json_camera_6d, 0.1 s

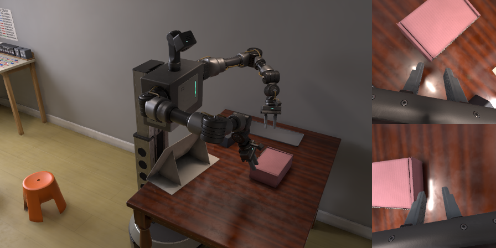R 346 208 1705, 42 79 46, -41 61 -68, 30. L 489 15 1973, -4 100 3, -100 -3 -3, 38. Base. Camera 1184, 1 -87 -50
{"right": {"position": [0.346, 0.208, 1.705], "rotation": [0.812, -0.097, -0.576, -0.409, 0.609, -0.679], "gripper": 0.030}, "left": {"position": [0.489, 0.015, 1.973], "rotation": [0.027, 0.034, -0.999, -0.999, -0.035, -0.028], "gripper": 0.038}, "base": [0.000, 0.000, 0.000]}

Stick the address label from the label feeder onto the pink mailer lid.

{"right": {"position": [0.352, 0.203, 1.709], "rotation": [0.873, -0.171, -0.457, -0.264, 0.622, -0.737], "gripper": 0.030}, "left": {"position": [0.481, -0.024, 2.013], "rotation": [0.138, -0.035, -0.990, -0.990, -0.042, -0.137], "gripper": 0.030}, "base": [0.000, 0.000, 0.000]}
